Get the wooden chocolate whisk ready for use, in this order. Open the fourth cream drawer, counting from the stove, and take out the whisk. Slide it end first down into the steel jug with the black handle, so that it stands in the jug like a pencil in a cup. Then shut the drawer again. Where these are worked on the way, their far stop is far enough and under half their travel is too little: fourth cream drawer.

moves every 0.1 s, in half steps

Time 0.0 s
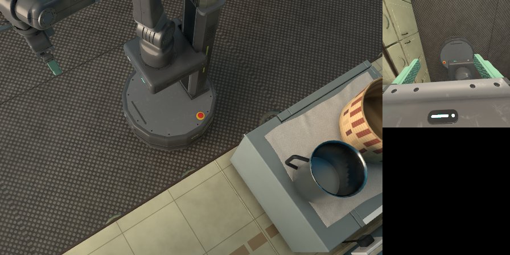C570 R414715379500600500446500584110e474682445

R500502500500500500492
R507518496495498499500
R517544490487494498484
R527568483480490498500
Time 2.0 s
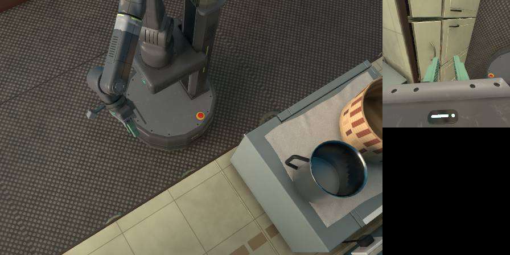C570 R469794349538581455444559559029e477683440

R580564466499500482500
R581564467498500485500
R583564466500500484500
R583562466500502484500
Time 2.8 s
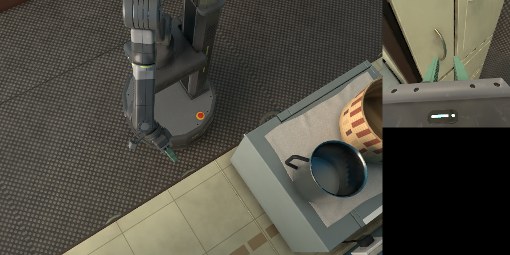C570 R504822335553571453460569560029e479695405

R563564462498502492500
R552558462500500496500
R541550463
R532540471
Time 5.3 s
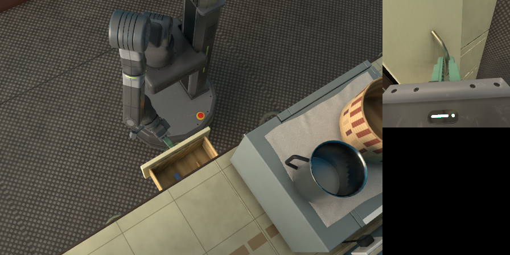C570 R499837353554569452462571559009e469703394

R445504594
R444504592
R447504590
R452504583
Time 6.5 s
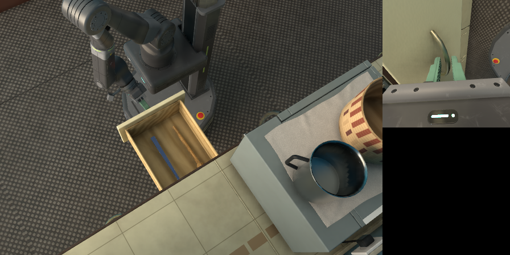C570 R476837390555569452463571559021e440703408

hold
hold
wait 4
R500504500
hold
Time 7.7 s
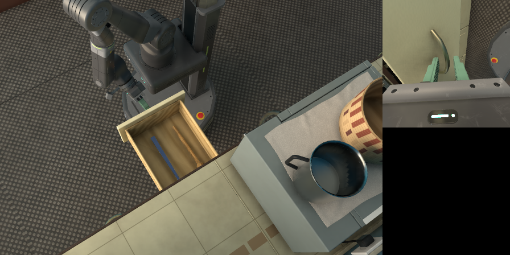C570 R474834392554570453461571559029e441701411

R478444525497484511500
R489438516496470516500
R500440504495462519500
R513444494496460521500
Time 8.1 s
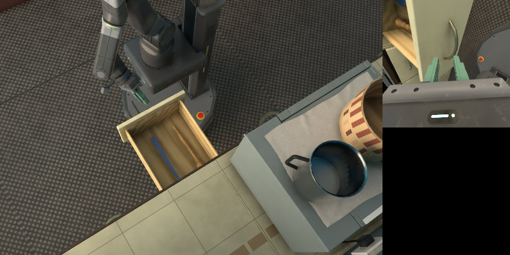C570 R472822395555574462444567548029e459688428

R524450486496460521500
R530454480496460521504
R536462474495460519500
R542468470495460519500
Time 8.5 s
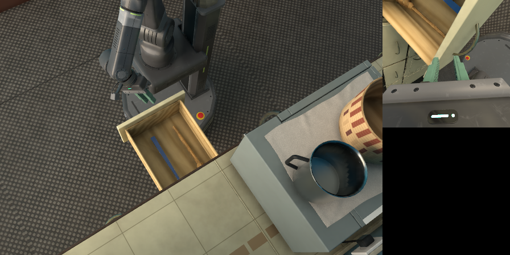C570 R480811389551583478420556522029e476682442

R545478463495462519500
R550488458496462521500
R554498453496460521500
R556510450495460519500
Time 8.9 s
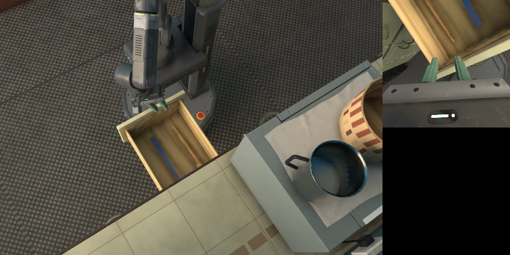C570 R491808380542590490409542494033e481682442

R555524448495462519500
R555536448496462521500
R555548448495462522500
R550556451495464522500
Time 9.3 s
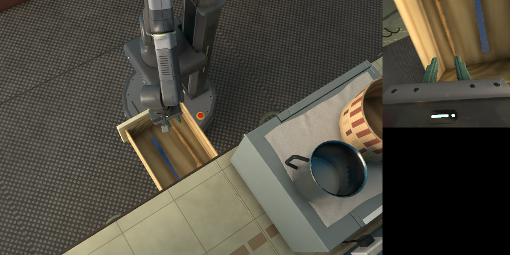C570 R504817368528596497410526466033e488685428

R541558459495468519500
R531554467496472516500
R520542479498478513500
R512530486498486508500
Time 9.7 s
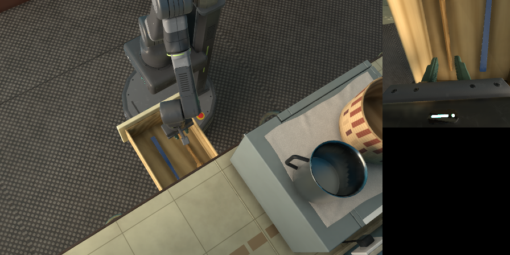C570 R510827362517599500416515449033e498692413

R505516492498494504500
hold
hold
hold
R499502503
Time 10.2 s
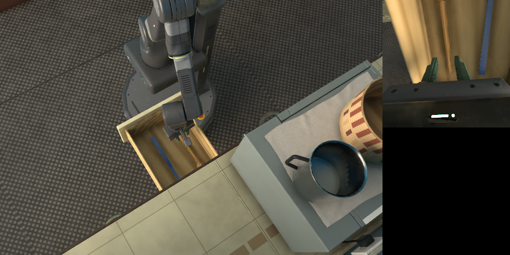C570 R510828361516599500416514447033e499693412

R499514503
R502534499499498503500
R503548498498498504500
R504554500498500504500
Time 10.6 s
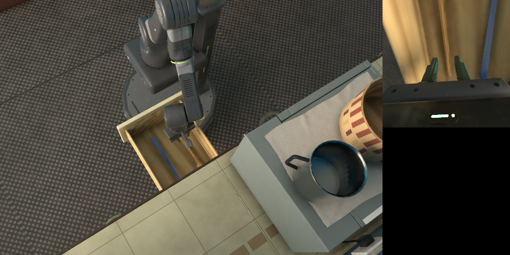C570 R511834361515599499416512446033e502696407

R504556500498500504500
R506556499496498505500
R503550498
R502542499497500502500
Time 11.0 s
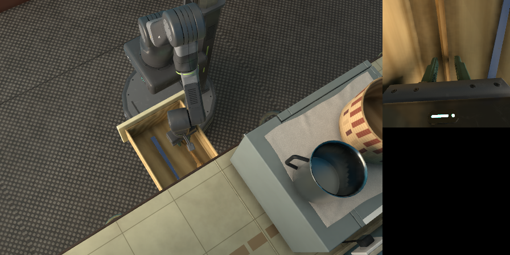C570 R512845360512599497417508446033e507703398

R502528499
hold
hold
R500502500500500500467
hold
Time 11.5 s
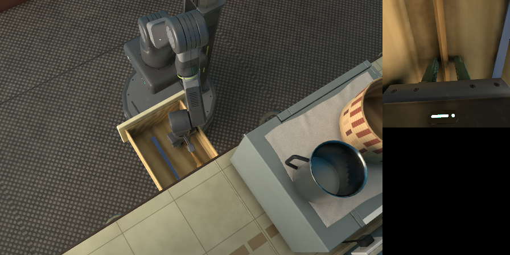C570 R512849360511599496416507446033e509705395

hold
hold
hold
hold
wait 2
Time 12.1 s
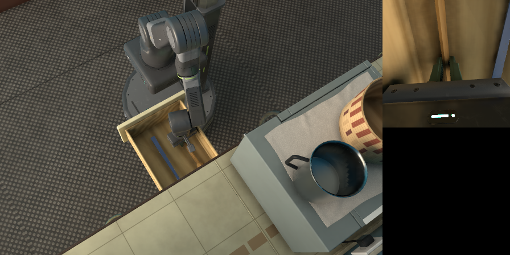C570 R512850360511599496416507446013e509705395

R497476502502500503500
R495446503505500504500
R491428508514500508500
R488424514523500514500
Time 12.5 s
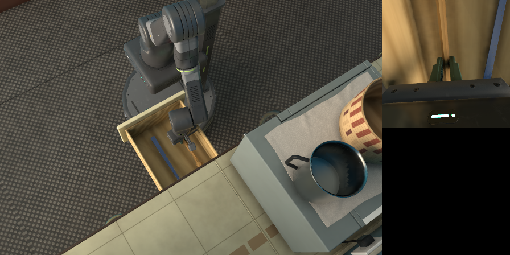C570 R511839361507600502416507446012e506699403

R485422518528500518500
R485422521530500519500
R482418525531500521500
R477414532529500520500
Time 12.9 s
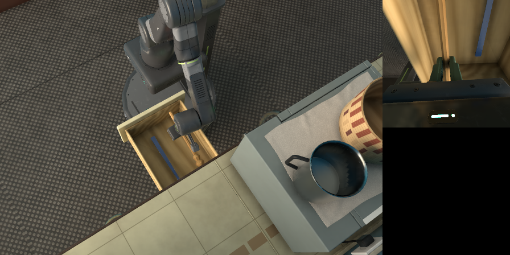C570 R508821365492597524415506447012e504694410

R469412542523498519500
R465414550517496516500
R467424550510496513500
R470438546506498510500
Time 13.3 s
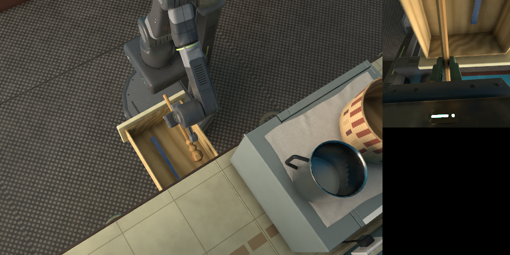C570 R501802375480591536416502446012e499689422

R477454535504498507500
R484470524503498505500
R491486512
hold
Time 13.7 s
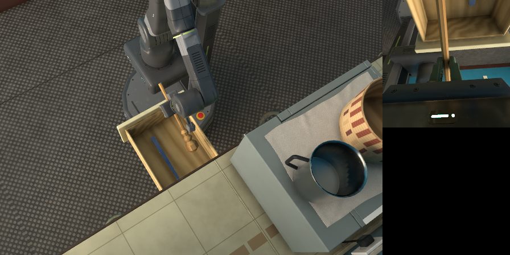C570 R497795381475589538416500446012e496686429

hold
hold
R506488499498506489500
R512472497496512479500
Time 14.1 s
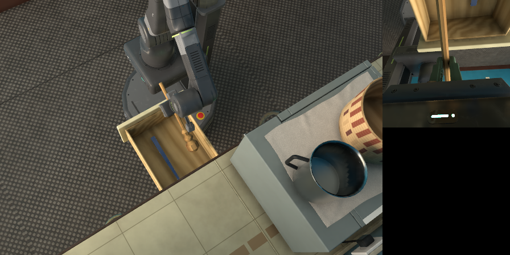C570 R498793380481590539415505448012e496685430

R514458496495518468500
R517450494496524463500
R520444490496526463500
R522444489496524463500
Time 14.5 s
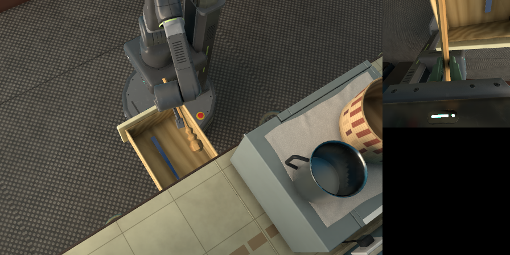C570 R503781379513592536411527463012e489683438

R523442488495526461500
R526442484496526463500
R529440482494526464500
R533440480494528464500
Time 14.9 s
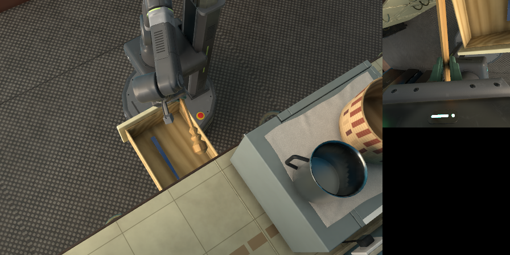C570 R508770376541586529415548477012e485682444

R534438479496528463500
R537438476499528463500
R542434472499528463500
R545434470498526462500
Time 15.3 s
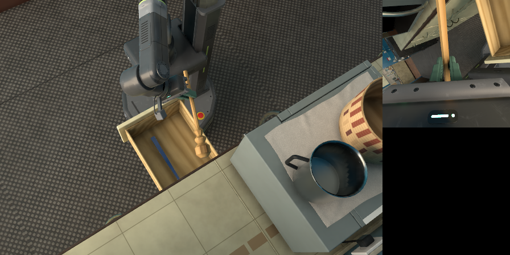C570 R516755370568572516428570493012e483681449

R548432467500524461500
R549428466500522461500
R551424464498522459500
R550422463500520458500
